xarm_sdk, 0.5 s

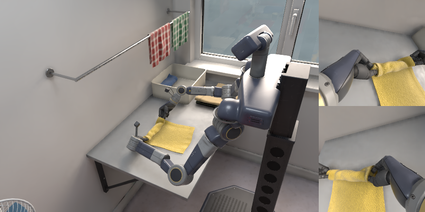R 586 -91 795, -17 79 -59, 89 -13 -43, 0, tips 17 39 124, 17 53 125, 6 45 63, -10 43 56, -22 42 51. L 588 120 795, -21 -79 -57, -95 4 30, 0, tips 17 -38 126, 16 -54 126, 7 -45 63, -10 -43 56, -22 -42 51. Base. Camera -117 1044 1808, 44 -70 -56, -87 -49 -7
right.set_servo_cartesian([586.3, -91.4, 794.9, -143.6, -43.0, 55.1])
right.set_gripper_position(0)
right.move_thumb(17.2, 39.4, 124.1)
right.move_index(17.0, 53.3, 125.2)
right.move_middle(6.2, 44.7, 63.0)
right.move_ring(-10.0, 43.4, 55.7)
right.move_little(-21.8, 41.9, 51.1)
left.set_servo_cartesian([587.8, 120.2, 794.6, 152.4, -49.7, -70.5])
left.set_gripper_position(0)
left.move_thumb(17.3, -38.4, 125.6)
left.move_index(16.2, -53.5, 126.2)
left.move_middle(6.6, -44.8, 62.6)
left.move_ring(-10.0, -43.1, 55.8)
left.move_little(-21.8, -41.6, 50.9)
base.move(0.0, 0.0, 0.0)

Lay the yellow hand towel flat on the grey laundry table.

right.set_servo_cartesian([583.9, -91.5, 792.3, -143.7, -43.0, 55.1])
right.move_thumb(16.3, 49.2, 120.5)
right.move_index(18.3, 44.3, 121.5)
right.move_middle(6.2, 44.8, 64.0)
right.move_ring(-10.0, 43.1, 56.6)
right.move_little(-21.2, 41.0, 51.8)
left.set_servo_cartesian([587.5, 120.4, 794.8, 152.5, -49.7, -70.5])
left.move_thumb(16.2, -54.8, 120.1)
left.move_index(18.5, -39.4, 120.9)
left.move_middle(6.6, -44.6, 63.2)
left.move_ring(-10.4, -42.7, 55.8)
left.move_little(-21.4, -41.3, 51.1)
base.move(0.1, -0.2, 0.0)
